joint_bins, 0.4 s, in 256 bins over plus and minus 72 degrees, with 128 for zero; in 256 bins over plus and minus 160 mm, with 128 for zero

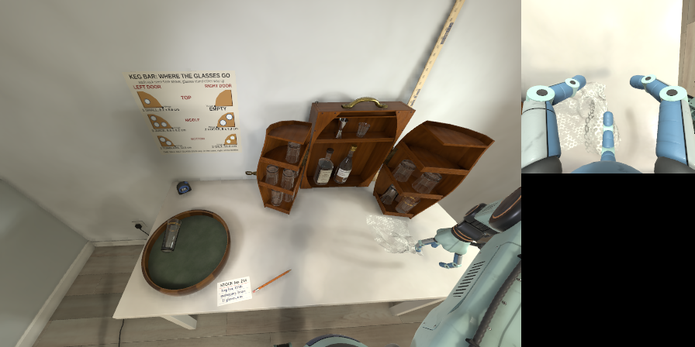R joints 56 56 77 7 44 168, 321 -508 61, 1 0 -100, -65 76 -1, 74, tips 0 -45 147, 38 22 146, -40 23 147. Torso joints 306. Base. Head -3 43. Camera 53 206 784, 73 -4 -68, -5 -100 0

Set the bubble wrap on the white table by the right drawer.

131 116 132 127 136 109 133 128 128 128 128 128 128 128 128 128 128 128 128 128 128 128
